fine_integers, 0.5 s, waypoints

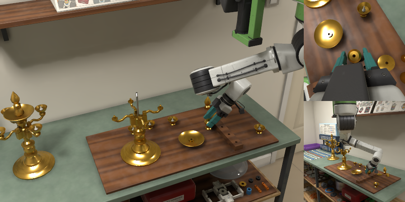R 694 150 56, 16 59 -79, 97 -26 0, 52. Base. Camera -475 847 1035, 79 -28 -54, -36 -93 -4
69439,14994,5577,-21019,-16084,-7177,5207,0,0,0

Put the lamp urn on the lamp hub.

69426,15034,5755,-21017,-16093,-7177,3145,1,-1,0
